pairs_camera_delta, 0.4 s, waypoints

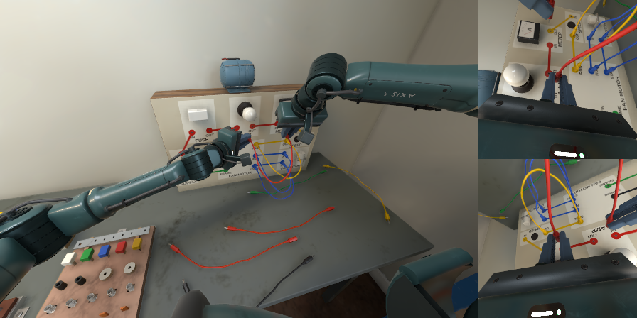R 148 -79 488, -5 33 94, -100 4 -6, 10. L 24 -65 520, 57 -37 73, -14 83 53, 10. Base. Head -14 35. Camera 495, 0 -82 -57

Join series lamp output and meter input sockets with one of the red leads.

R: position x=+7 y=-31 z=+63 rotation rx=+0.5 ry=-7.9 rz=-5.5 grip=-10 | L: position x=+30 y=-23 z=+15 rotation rx=+2.3 ry=+8.3 rz=-4.5 grip=-10 | base forward=+0 left=+0 turn_left=+0.0 | head pan=-0.1 tilt=+0.0
